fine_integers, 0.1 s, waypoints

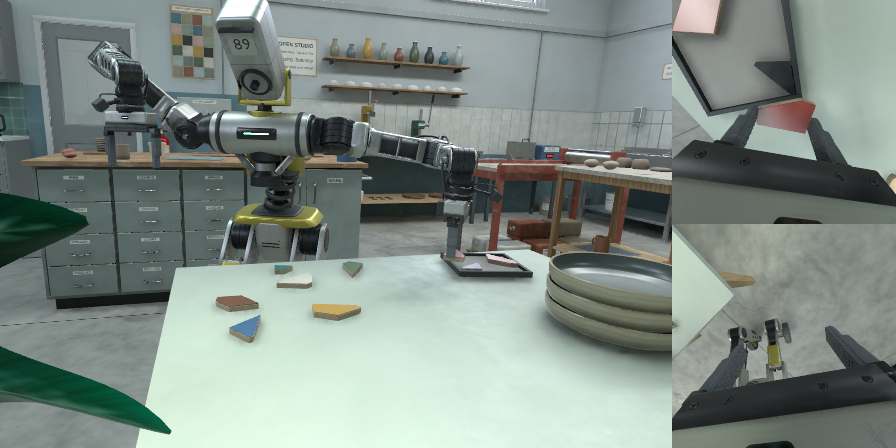R 325 -240 241, 0 0 -100, 0 -100 0, 110. L 264 550 65, 0 -1 -100, 98 -20 1, 70. Base. Camera 1323 450 341, -96 -17 -21, -18 98 3
32492,-23997,24075,-31411,-8,-6,11000,26405,55002,6482,24294,19795,-13,6983,0,0,0

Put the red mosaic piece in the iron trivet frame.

32502,-23961,24002,-31414,-7,4,11000,25864,57953,6482,19938,24251,-11,6090,4,-4,-1
